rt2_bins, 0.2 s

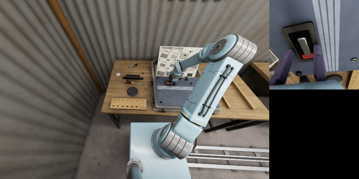R 528 -151 104, 1 0 -100, -100 5 -1, 42. Base. Head 0 55. Camera 12 185 740, 57 0 -82, 0 -100 0

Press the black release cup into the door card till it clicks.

0 128 128 125 128 128 128 121 128 128 128 128 128
